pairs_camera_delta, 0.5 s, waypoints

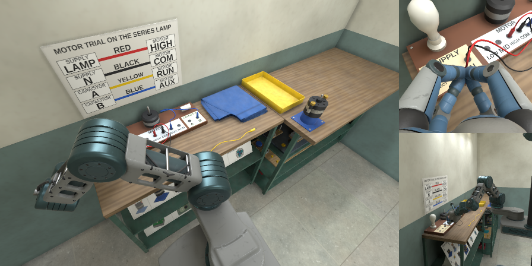R -366 79 784, 1 -17 98, 70 70 12, 2, tips 0 -9 155, 8 0 155, 0 12 157, -14 0 157. Base. Camera 749, 0 -67 -74

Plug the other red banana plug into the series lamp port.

position x=-18 y=-16 z=+25 rotation rx=+12.0 ry=-13.3 rz=-11.6 grip=-2 thumb thumb_x=+0 thumb_y=+12 thumb_z=-7 index index_x=-21 index_y=+0 index_z=-14 middle middle_x=+0 middle_y=-25 middle_z=-17 ring ring_x=+25 ring_y=+0 ring_z=-16 | base forward=+0 left=+0 turn_left=+0.0
